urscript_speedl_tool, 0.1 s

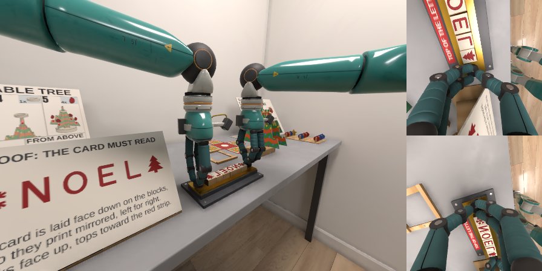R 139 155 402, 0 100 0, 36 0 -93, 3, tips 0 -10 145, 12 10 146, -12 10 146. L -11 155 286, 0 100 1, 35 1 -94, 2, tips 0 10 145, 12 -10 146, -12 -8 146. Base. Camera 206, 0 21 98, 100 0 0

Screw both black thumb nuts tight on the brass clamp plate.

speedl(in_tool([0.009, 0.000, 0.000, 0.00, 0.00, 2.24]), a=5) # right
rq_move(248) # right
set_thumb([0.000, 0.000, 0.000]) # right
set_index([0.000, 0.000, 0.000]) # right
set_middle([0.000, 0.000, 0.000]) # right
speedl(in_tool([-0.008, 0.000, -0.001, -0.01, 0.00, 2.24]), a=5) # left
rq_move(247) # left
set_thumb([0.000, 0.000, 0.000]) # left
set_index([0.000, 0.000, 0.000]) # left
set_middle([0.000, -0.010, 0.003]) # left
set_base([0.000, 0.000, 0.00])
